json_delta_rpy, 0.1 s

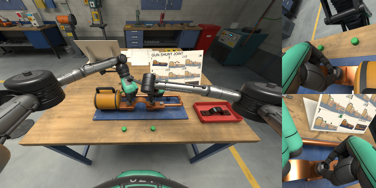R 480 -68 104, 1 1 -100, 85 -53 0, 4, tips 15 33 124, 16 59 126, 6 45 63, -10 43 56, -22 42 51. L 478 73 103, 0 1 -100, 87 50 0, 3, tips 15 -34 124, 15 -61 126, 7 -45 63, -10 -43 56, -22 -42 51. Base. Head 0 42. Camera 104 0 520, 71 0 -70, 0 -100 0

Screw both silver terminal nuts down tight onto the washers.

{"right": {"position": {"x": 0.3, "y": -0.4, "z": -0.1}, "rotation": {"roll": 0.2, "pitch": 0.1, "yaw": 5.8}, "grip": 0.00, "thumb": {"thumb_x": -0.5, "thumb_y": -6.5, "thumb_z": 2.0}, "index": {"index_x": -1.0, "index_y": 6.6, "index_z": 2.0}}, "left": {"position": {"x": -0.7, "y": -0.1, "z": 0.0}, "rotation": {"roll": 0.0, "pitch": 0.0, "yaw": 5.8}, "grip": 0.00, "thumb": {"thumb_x": -0.5, "thumb_y": 5.5, "thumb_z": 1.5}, "index": {"index_x": -1.0, "index_y": -6.6, "index_z": 2.0}}}
